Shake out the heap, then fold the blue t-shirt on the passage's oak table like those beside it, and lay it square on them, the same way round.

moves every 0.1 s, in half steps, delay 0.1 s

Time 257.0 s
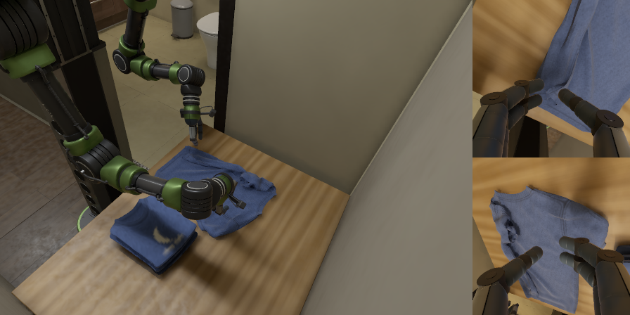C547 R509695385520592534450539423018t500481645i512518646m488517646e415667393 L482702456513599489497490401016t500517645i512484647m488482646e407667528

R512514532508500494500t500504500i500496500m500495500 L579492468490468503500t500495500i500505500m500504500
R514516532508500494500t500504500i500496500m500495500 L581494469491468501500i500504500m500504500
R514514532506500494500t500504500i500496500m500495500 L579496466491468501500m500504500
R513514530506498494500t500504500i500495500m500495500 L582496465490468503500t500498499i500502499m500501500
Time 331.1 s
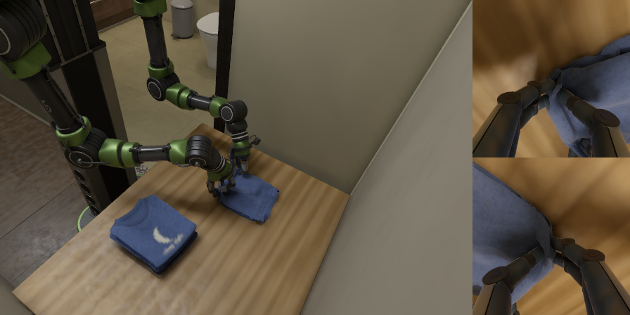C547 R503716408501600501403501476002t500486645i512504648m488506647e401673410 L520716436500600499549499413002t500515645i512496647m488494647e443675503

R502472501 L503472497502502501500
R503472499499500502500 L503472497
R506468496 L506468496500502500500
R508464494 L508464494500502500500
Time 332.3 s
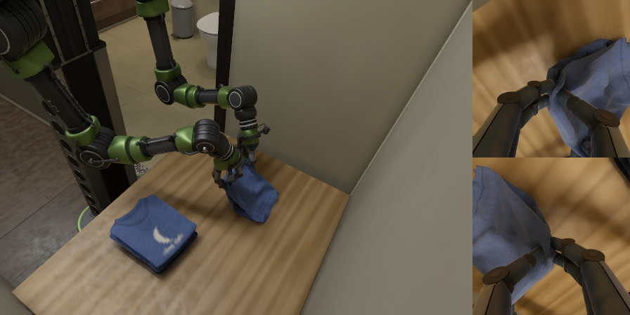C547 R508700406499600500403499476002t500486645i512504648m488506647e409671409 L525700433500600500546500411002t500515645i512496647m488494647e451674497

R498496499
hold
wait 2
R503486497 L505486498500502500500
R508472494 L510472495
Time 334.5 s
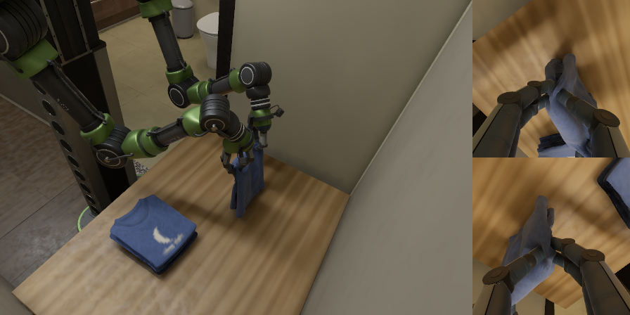C547 R514675401500600500403500477002t500486645i512504648m488506647e423665406 L531675429500600500541500409002t500515645i512496647m488494647e466669486

R496464494 L495462496
R495464496 L495464496
R493464495 L493464495
R489464496498500499500 L489464496499502497500
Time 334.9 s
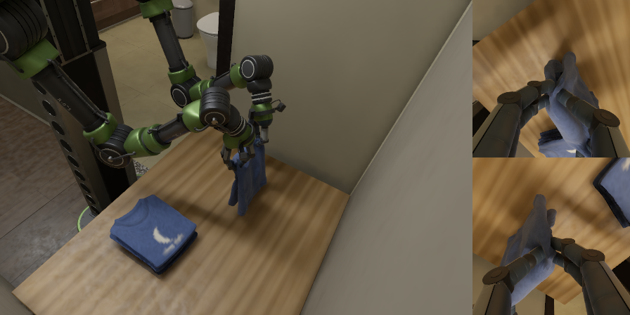C547 R513669400500600500403500477002t500486645i512504648m488506647e427663405 L530669428499600500540500408002t500515645i512496647m488494647e469667483

R482464496 L483464494
R478464497499500497500 L478462497499504497500
R472464497 L474464495
R470464496499500497500 L470464496
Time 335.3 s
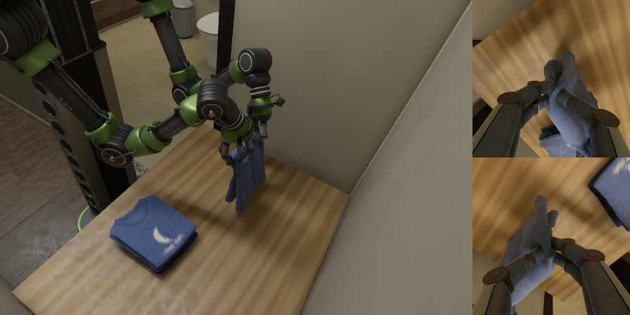C547 R511664399501600500403501477002t500486645i512504648m488506647e427663405 L528664427501600500539499408002t500515645i512496647m488494647e470666482

R465466496 L466468495499502497500
R463468496 L463468496
R461472495498500499500 L461472497499502497500
R463476496 L461474497
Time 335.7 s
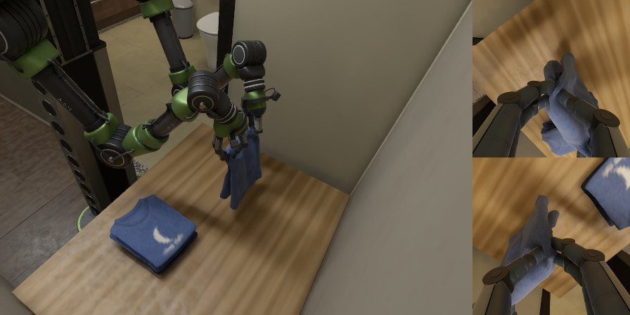C547 R506658399502600499403502477002t500486645i512504648m488506647e426663405 L523658427502600499538498408002t500515645i512496647m488494647e469666480

R465480496498500499500 L465480496498504499500
R467484497499500497500 L469482498
R469486498 L471486498498502499500
R471486498 L471486498
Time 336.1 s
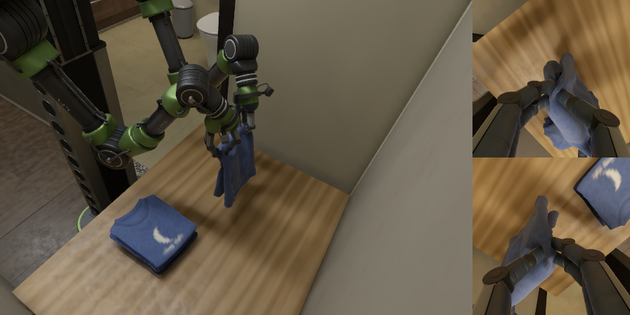C547 R500655398503600498403503477002t500486645i512504648m488506647e424664404 L518654426503600498537497407002t500515645i512496647m488494647e468666479

R470486500498500499500 L469488498499500497500
R468488500498500499500 L468488500
R468488500499500497500 L466488501499500497500
R466490499499500497500 L466488501499502497500
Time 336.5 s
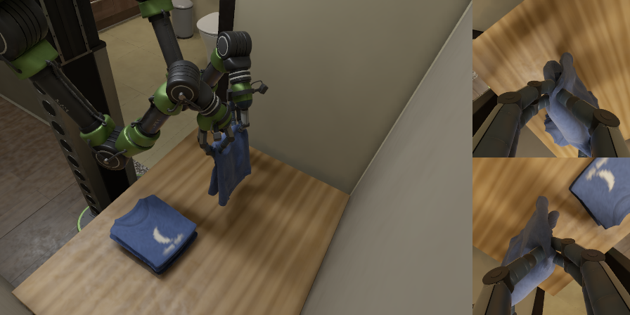C547 R496653398504600498403503477002t500486645i512504648m488506647e423665404 L514653426504600498537496407002t500515645i512496647m488494647e467666479

R466490501 L466490501
R464490500499500497500 L466490499499502497500
R464492500 L464492500
R462492500499500497500 L464492500499500497500
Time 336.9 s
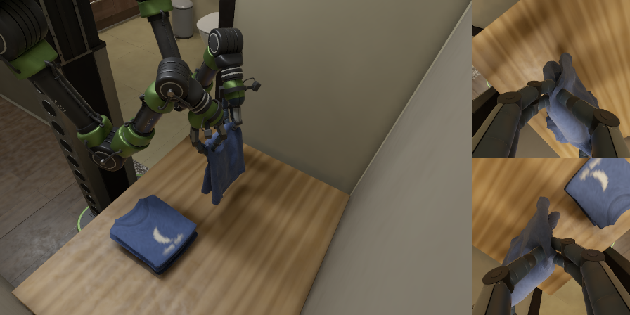C547 R491651398505600497403505477002t500486645i512504648m488506647e421666404 L508651426505600497536495407002t500515645i512496647m488494647e464667479

R462494500 L461494501499500497500
R464494500 L464494500
R474496502498500499500 L474496502
R485498501 L485496501
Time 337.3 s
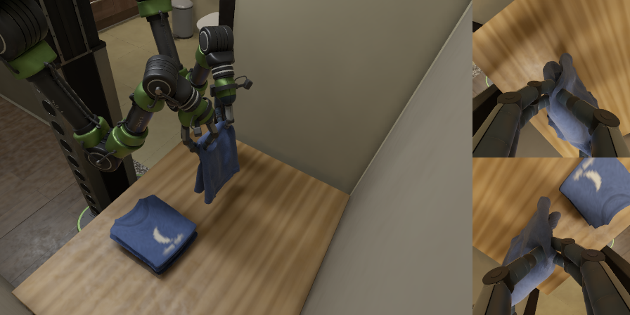C547 R485650397507600497403506477002t500486645i512504648m488506647e417667405 L503650425506600496536494407002t500515645i512496647m488494647e461668479

hold
L497498501
hold
R497498501
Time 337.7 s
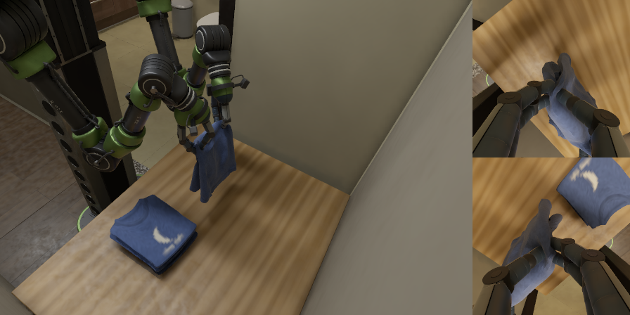C547 R484650397507600496403506476002t500486645i512504648m488506647e416668405 L501650425506600496535494407002t500515645i512496647m488494647e461668479

hold
hold
R497496503
hold
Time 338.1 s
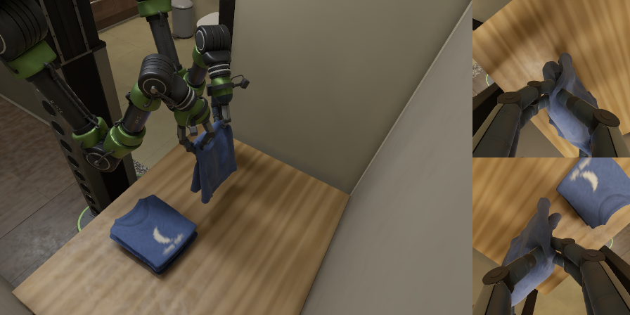C547 R484650397507600496403505476002t500486645i512504648m488506647e417668405 L501650425506600496535494407002t500515645i512496647m488494647e461668479

hold
hold
hold
hold
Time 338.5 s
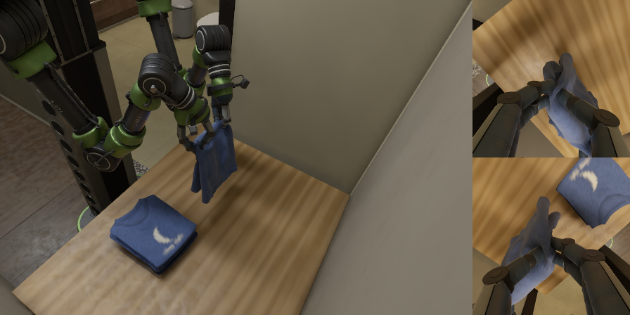C547 R484650398507600496403505476002t500486645i512504648m488506647e417668405 L501650425506600496535494407002t500515645i512496647m488494647e461668479

hold
hold
hold
hold
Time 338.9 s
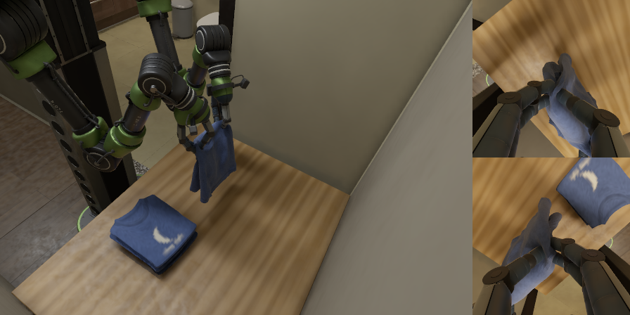C547 R484650398507600496403506476002t500486645i512504648m488506647e417668405 L501650425506600496535494407002t500515645i512496647m488494647e461668479

hold
hold
hold
hold
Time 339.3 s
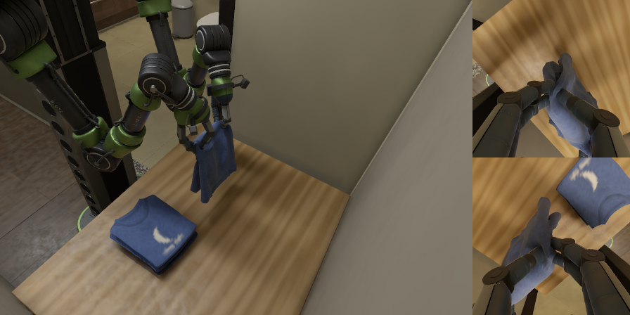C547 R484650398507600496403506476002t500486645i512504648m488506647e417668405 L501650425506600496535494407002t500515645i512496647m488494647e461668479

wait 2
B497495500
B490486500
B482476500
B475467500
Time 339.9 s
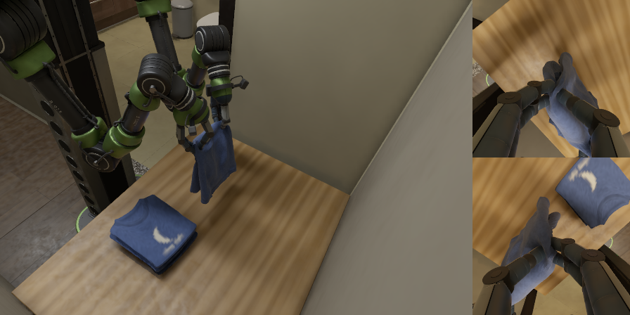C547 R481650396506600496403505476002t500486645i512504648m488506647e411668402 L498651424506600496536494407002t500515645i512496647m488494647e455668477

R487496495 B469459500
B465453500
B463449500
B462448500
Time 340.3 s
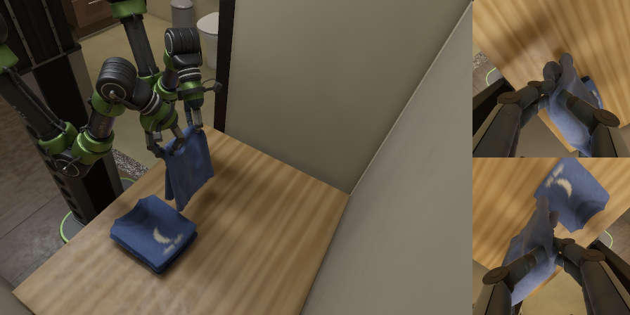C547 R461650388507600496403506477002t500486645i512504648m488506647e394668396 L478650416506600496535494407002t500515645i512496647m488494647e438668470

B463450500
B466453500
B470458500
B475466500
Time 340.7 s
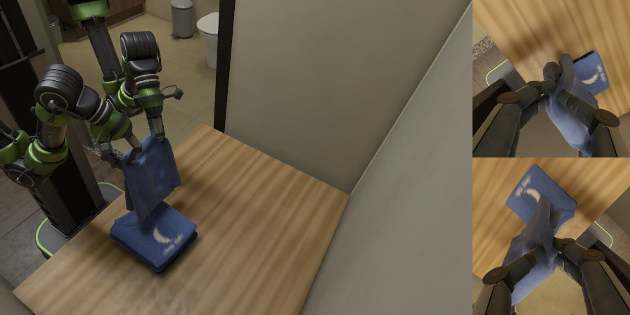C547 R434650377507600496403506476002t500486645i512504648m488506647e365668383 L451650404506600496535494407002t500515645i512496647m488494647e409668457

B481475500
B488485500
hold
hold
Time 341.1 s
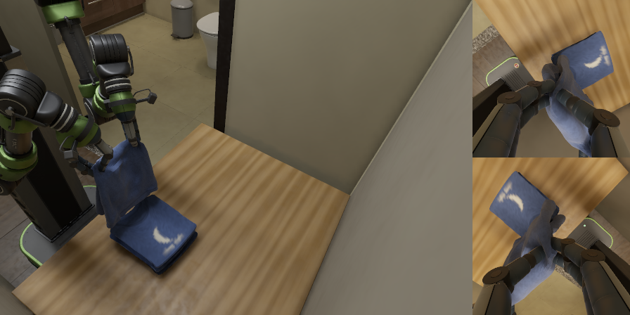C547 R422650372507600496403506476002t500486645i512504648m488506647e356668380 L440650400507600496535494407002t500515645i512496647m488494647e400668454

hold
hold
hold
hold
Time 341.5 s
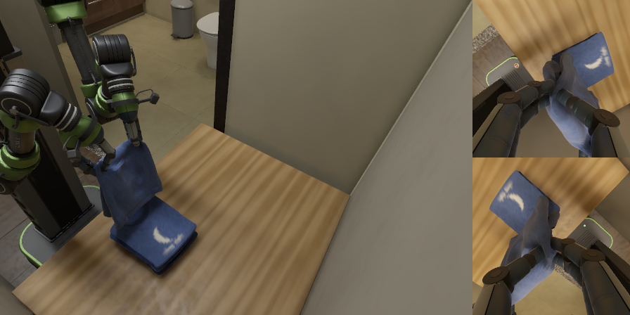C547 R424650373506600496403505476002t500486645i512504648m488506647e357668380 L441650401506600496535494407002t500515645i512496647m488494647e401668454

hold
hold
hold
hold
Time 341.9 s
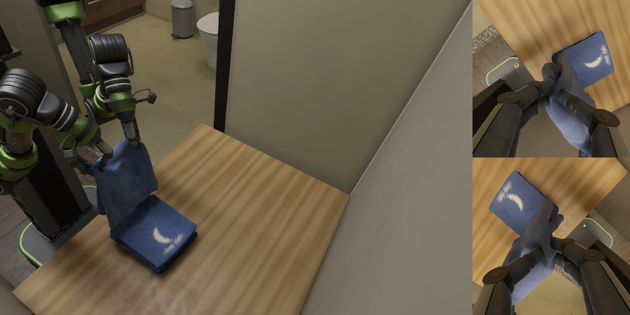C547 R423650372507600496403506476002t500486645i512504648m488506647e356668380 L440650400506600496535494407002t500515645i512496647m488494647e400668454

hold
hold
hold
hold
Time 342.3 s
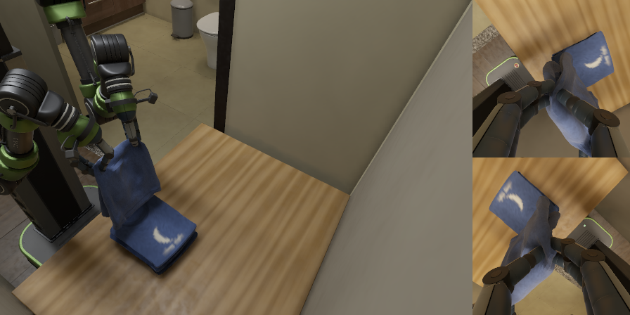C547 R423650372507600496403506476002t500486645i512504648m488506647e356668380 L441650400506600496535494407002t500515645i512496647m488494647e400668454

hold
hold
hold
hold
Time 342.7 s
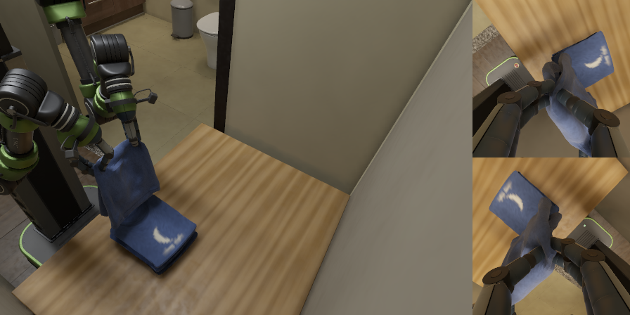C547 R423650372507600496403505476002t500486645i512504648m488506647e356668380 L441650400506600496535494407002t500515645i512496647m488494647e400668454

hold
hold
hold
hold
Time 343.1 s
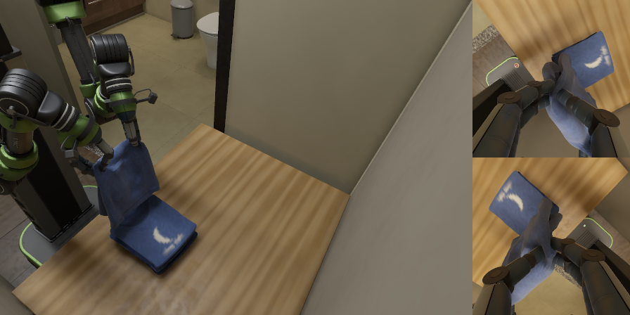C547 R423650372507600496403506476002t500486645i512504648m488506647e356668380 L441650400506600496535494407002t500515645i512496647m488494647e400668454

hold
hold
hold
hold
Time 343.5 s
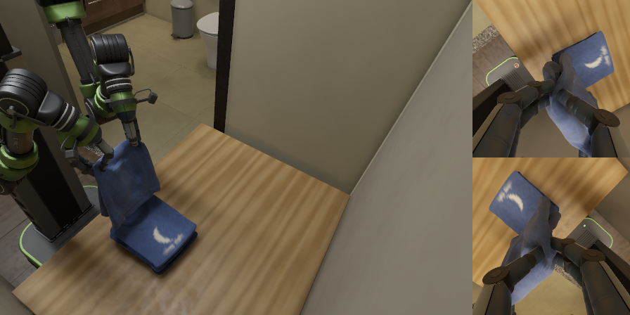C547 R423650372507600496403505476002t500486645i512504648m488506647e356668380 L441650400506600496535494407002t500515645i512496647m488494647e400668454

hold
hold
R483502507 L483500505500502500500
R467508510502502501500 L470502509
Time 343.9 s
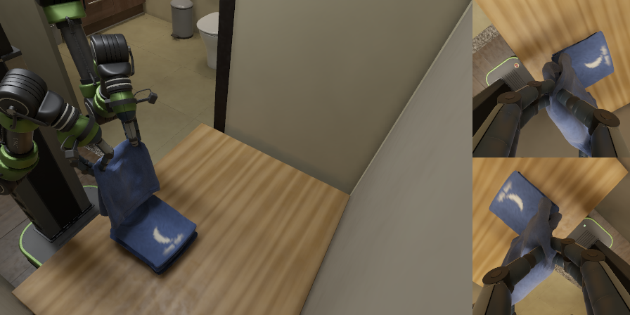C547 R423650372507600496403506476002t500486645i512504648m488506647e356668380 L441650400506600496535494407002t500515645i512496647m488494647e400668454

R453510513 L457504513502504501500
R450512515501502503500 L453504513501504503500
R452512515501502503500 L456504512501506503500
R455514514 L458508511501506503500
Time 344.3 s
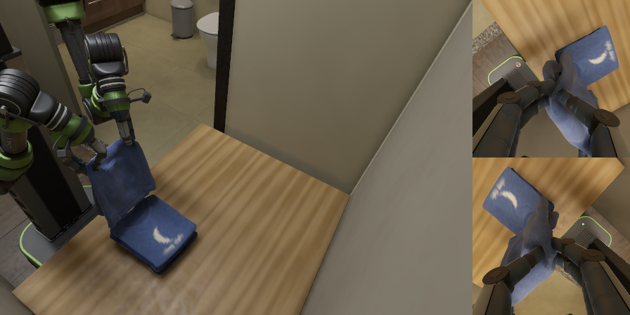C547 R418651374506600497403505477002t500486645i512504648m488506647e352670381 L435651402506600497534495406002t500515645i512496647m488494647e398669456

R459516513501502503500 L463508510501506503500
R462516512501502503500 L464510511
R466516512501502503500 L469510510502504501500
R471516511501502503500 L471510509502506501500
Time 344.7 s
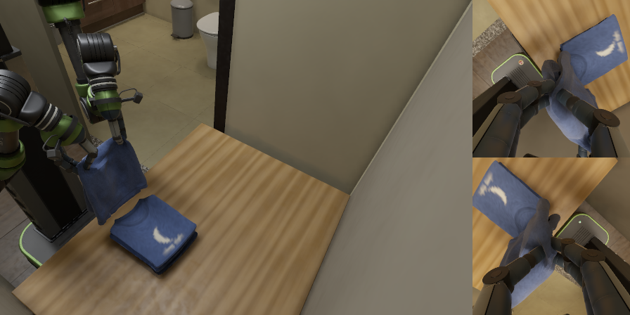C547 R411654376505600497402504479002t500486645i512504648m488506647e345672382 L429652403504600497531496405002t500515645i512496647m488494647e394671458

R471520511502502505500 L471516509503506503500
R471526511504502506500 L471522511504506506500
R471532511504502506500 L473530512504504508500
R473534510504502506500 L475534510504504508500
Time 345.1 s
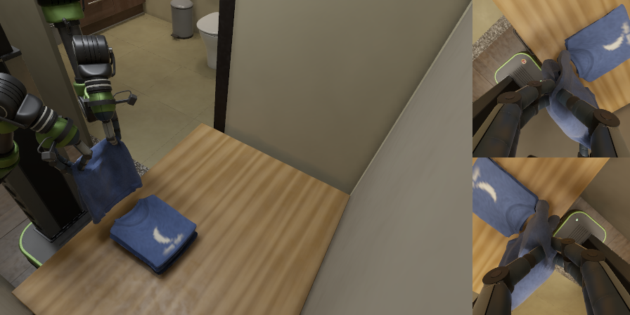C547 R406658378503600499402502480002t500486645i512504648m488506647e339673383 L424655405503600499528498404002t500515645i512496647m488494647e391672461

R478534507504502508500 L478536509504504508500
R485534507504502508500 L483536507504504508500
R492532504504502506500 L490532503504502506500
R495530502504500506500 L496530501504502506500
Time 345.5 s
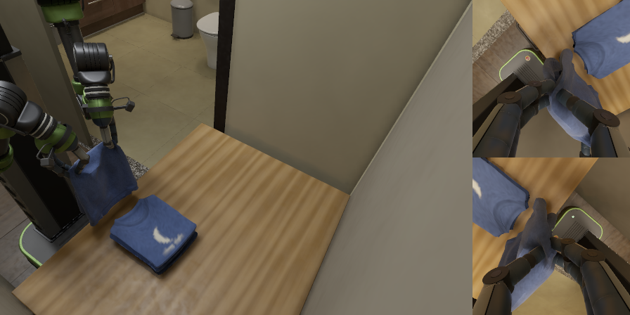C547 R402663379499600501402499481002t500486645i512504648m488506647e333674385 L421661406499600501526501403002t500515645i512496647m488494647e388673466

R497526501502500505500 L497526501502500505500
R500524500502500505500 L499524502502500505500
R500522500502500505500 L499524502502500505500
R497524501502500505500 L499524502502500505500
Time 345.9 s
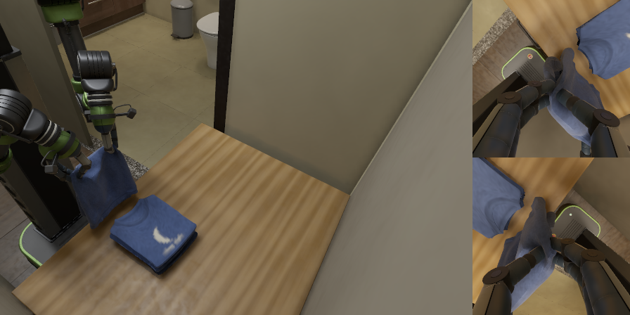C547 R402668379495600503402496481002t500486645i512504648m488506647e330675385 L420665406495600503526504403002t500514645i512496647m488494647e386674468

R497524501502500505500 L499522502502500505500
R497522501503500503500 L499520502502500505500
L498514499
hold
